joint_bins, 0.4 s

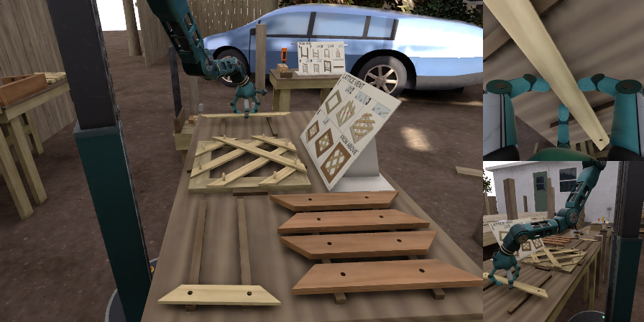R joints -45 28 59 -26 -54 -137, 465 334 883, 0 0 -100, -98 -21 0, 48, tips 0 -32 138, 29 17 139, -27 16 138. Torso joints 817. Base. Camera -24 -926 1321, 31 84 -45, 94 -35 -1

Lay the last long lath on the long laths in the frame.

101 91 215 134 78 114 56 128 128 128 128 128 128 128 128 128 128 128 128 128
